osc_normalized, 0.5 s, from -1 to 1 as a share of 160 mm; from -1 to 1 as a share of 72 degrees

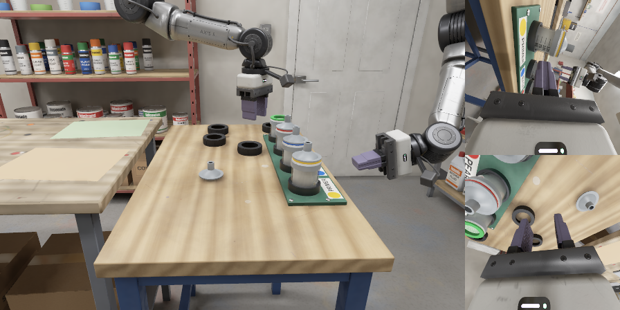R 76 -174 1010, 0 0 -100, 80 -61 0, 40. L 237 55 932, 0 -97 -25, 0 -25 97, 0. Base. Camera 870 -251 1210, -93 2 -37, 2 100 0

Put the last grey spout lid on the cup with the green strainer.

[0.342, -0.540, -0.262, 0.000, 0.000, 0.000, 0.15, 0.000, 0.000, 0.000, 0.000, 0.000, 0.000, 0.99, 0.000, 0.000, 0.000]
